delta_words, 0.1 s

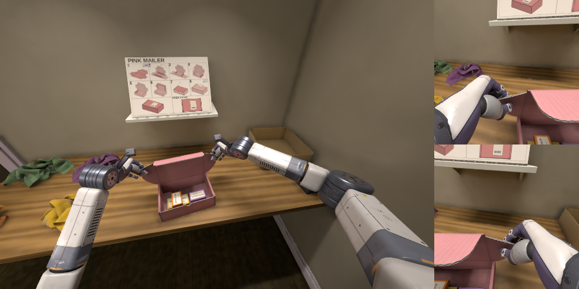R -26 461 575, -57 82 6, -2 -9 100, 0, tips 15 39 124, 21 52 125, 4 55 126, -13 58 121, -28 51 109. L -319 459 472, 41 82 40, 60 8 -79, 0, tips 15 -41 124, 20 -53 125, 4 -57 125, -12 -61 121, -27 -52 109. Base. Camera 1461, 0 55 83, 100 0 0

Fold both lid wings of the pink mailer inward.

R right 0 tipaway 0t502516494i500493497m501493497r500500500l500500500 L right 0 tipaway 0 open 1t502485495i499508497m500505497r500501500l500500500 B500500500
